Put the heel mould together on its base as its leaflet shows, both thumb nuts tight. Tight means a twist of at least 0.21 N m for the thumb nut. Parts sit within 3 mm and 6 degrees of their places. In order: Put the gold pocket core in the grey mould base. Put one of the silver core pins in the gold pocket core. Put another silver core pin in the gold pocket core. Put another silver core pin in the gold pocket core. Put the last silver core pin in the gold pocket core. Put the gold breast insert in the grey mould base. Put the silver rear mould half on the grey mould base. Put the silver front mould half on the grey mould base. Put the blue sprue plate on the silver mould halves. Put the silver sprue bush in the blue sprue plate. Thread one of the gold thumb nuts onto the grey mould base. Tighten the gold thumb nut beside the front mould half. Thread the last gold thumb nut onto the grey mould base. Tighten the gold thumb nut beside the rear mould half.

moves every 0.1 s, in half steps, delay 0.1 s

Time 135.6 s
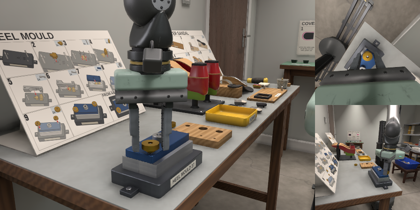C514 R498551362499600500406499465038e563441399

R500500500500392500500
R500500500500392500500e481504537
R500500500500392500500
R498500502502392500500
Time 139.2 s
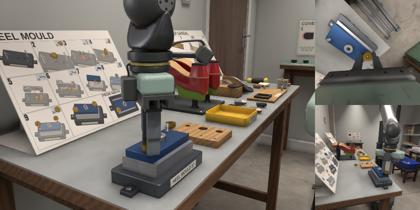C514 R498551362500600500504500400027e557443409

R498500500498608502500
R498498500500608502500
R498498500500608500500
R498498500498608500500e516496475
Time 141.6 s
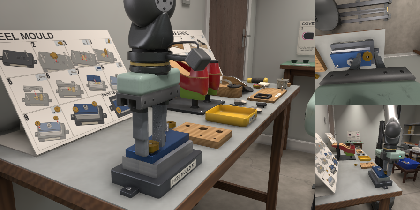C514 R498551362499600500464500407038e559442406

R500502500500392500500
R500502500502392500500
R500500502502392500500e481512533
R500500498500394500500
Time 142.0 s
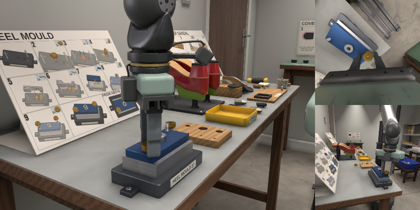C514 R498551362499600500545501410038e555444413

R500500500500394500500
R500500500502392500500
R500500500502392500500e481520531
R500502500502392500500
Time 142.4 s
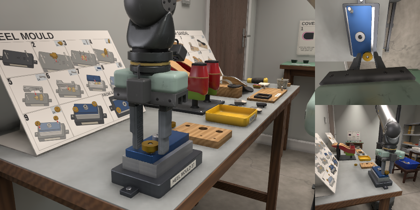C514 R498551362499600500596501472038e551448420

R500500500500392500500
R500500500500392500500
R500500500500392500500e480524529
R500500500502392500500
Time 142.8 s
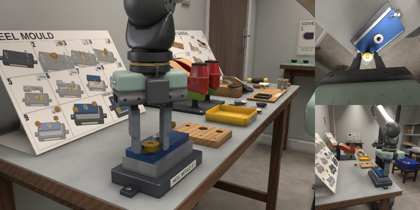C514 R498551362499600500585501552038e547452426

R500500500502400500500
R500500500500438500500
hold
R500500500500498500500
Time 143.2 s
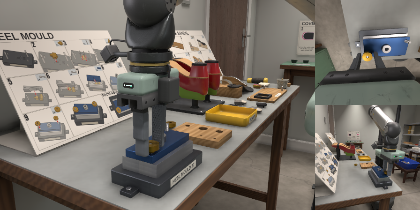C514 R498551362499600500551500586038e545455429

hold
R500500500500504500462
R500500500500516500500
R500500500500534500500
R500500500500566500500e508488489
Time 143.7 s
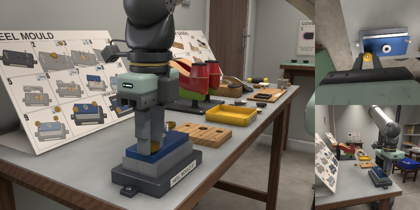C514 R498551362499600500558500581027e546454428

R500500500498594500500
R500500500498606500500
R500500500500608500500
R500500500500608500500e516482473
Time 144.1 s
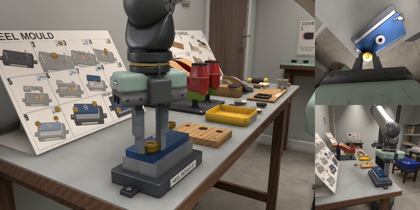C514 R498551362499600500597501523027e549449423

R500500500500608500500
R500500500500608500500
R500500500498608500500
R500500500498608500500e514486476
